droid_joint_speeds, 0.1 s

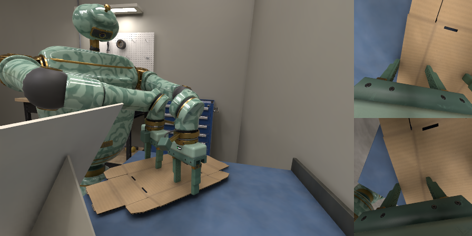R joints 93 6 -98 95 117 -97 40, 404 43 886, -7 2 -100, 98 -20 -7, 67. L joints 85 2 -81 58 106 -106 -14, 583 6 886, 5 0 -100, -98 21 -5, 67. Torso joints 295. Base. Camera 860 -365 1160, -64 74 -19, 75 66 4

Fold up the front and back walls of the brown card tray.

[-0.06, -0.07, 0.05, 0.03, -0.09, -0.19, 0.31, 0.42, -0.02, -0.01, 0.04, -0.05, 0.00, 0.01, -0.19, 0.42, -0.017, 0.000, 0.000, 0.00]
